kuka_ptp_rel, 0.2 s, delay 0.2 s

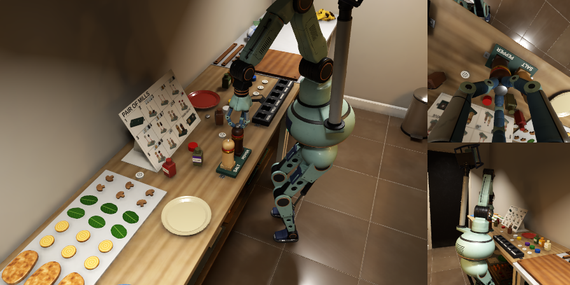R joints -39 16 114 -5 45 -24, 328 270 171, 0 0 -100, 40 92 0, 18, tips 0 -9 146, 12 8 146, -23 14 146. Torso joints 294. Base. Camera 377 1540 1088, 4 -78 -63, -100 -4 -1

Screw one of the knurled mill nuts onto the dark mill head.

PTP_REL {A1 -0.12, A2 0.55, A3 -0.84, A4 0.40, A5 0.61, A6 25.27}
GRIP(2.8)
